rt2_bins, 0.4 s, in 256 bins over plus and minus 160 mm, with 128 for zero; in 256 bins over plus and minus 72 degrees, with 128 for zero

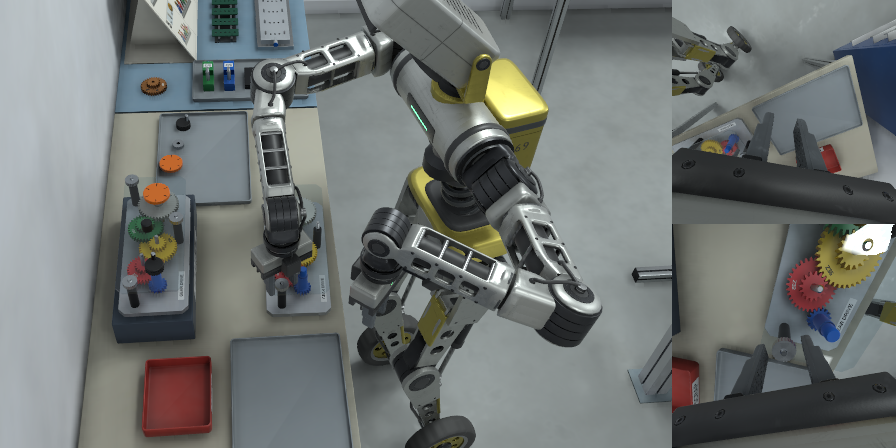R 418 88 941, 0 0 -100, -97 -23 0, 42. L 333 325 1122, 0 0 -100, 80 59 1, 26. Base. Camera 726 1016 2261, -27 -60 -76, -93 36 5

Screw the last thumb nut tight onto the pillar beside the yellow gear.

0 131 108 147 128 128 136 157 128 128 128 128 128 128 195 128 128 128
